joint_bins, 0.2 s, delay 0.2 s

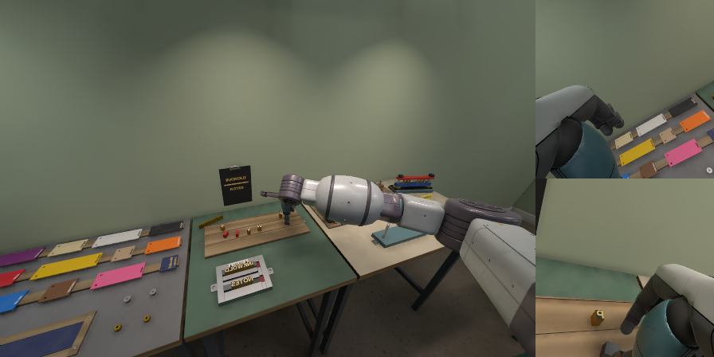R joints 89 57 -73 107 36 -86 88, 764 -340 63, 4 -2 -100, 80 -60 4, 12, tips 21 35 153, 23 81 155, 9 54 93. L joints 122 77 -56 122 87 -97 43, 560 378 478, 0 0 -100, -100 0 0, 119, tips 22 14 152, 30 -130 154, 6 -130 154. Torso joints 461. Camera 211 -32 597, 82 -31 -48, -35 -94 0

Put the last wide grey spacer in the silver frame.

125 127 127 127 125 130 129 26 128 128 128 128 128 128 128 128 128 128 128 128 128 128 128 128 255 128 128 128 128 128 128 128 128 128 128
